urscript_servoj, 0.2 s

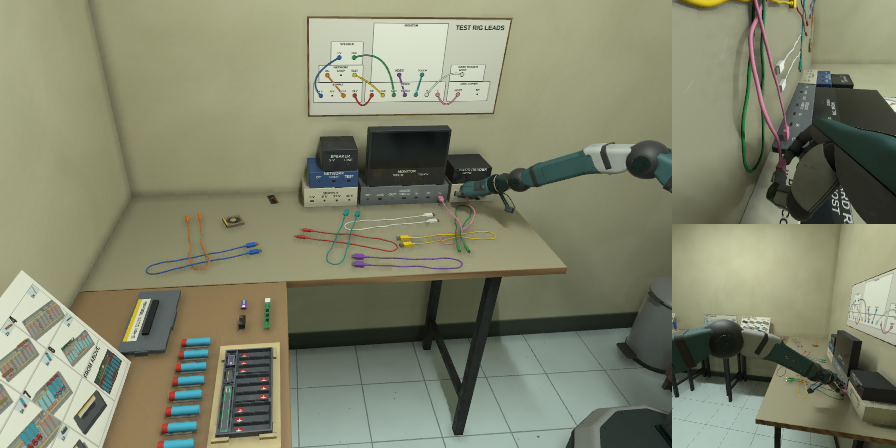R joints 54 69 55 -5 -59, 530 -686 861, -10 -74 -66, 98 -18 6, 5, tips 19 33 107, 18 59 108, 6 46 62. Torso joints 606. Base. Camera 1173 760 1633, -10 -85 -51, -99 11 2
servoj([0.9445, 1.2089, 0.9662, -0.0869, -1.0351])
rq_move(243)
set_thumb([0.019, 0.033, 0.107])
set_index([0.018, 0.059, 0.108])
set_middle([0.006, 0.046, 0.062])
set_torso([0.606])
set_base([0.000, 0.000, 0.0000])

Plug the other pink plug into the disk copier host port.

servoj([0.9456, 1.2635, 0.9031, -0.0960, -1.0094])
rq_move(255)
set_thumb([0.020, 0.049, 0.097])
set_index([0.022, 0.043, 0.097])
set_middle([0.006, 0.045, 0.063])
set_base([0.000, 0.000, 0.0001])
